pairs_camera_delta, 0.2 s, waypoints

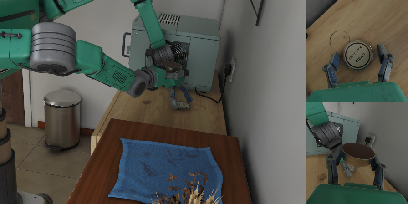R 67 -115 1246, 62 -26 74, 78 33 -53, 71. L 122 9 1408, 38 92 5, -59 28 -76, 96. Camera 592, 10 -90 -41

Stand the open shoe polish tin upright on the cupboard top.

R: position x=+0 y=+0 z=+0 rotation rx=+0.1 ry=+0.1 rz=-0.1 grip=-17 | L: position x=+3 y=-26 z=-13
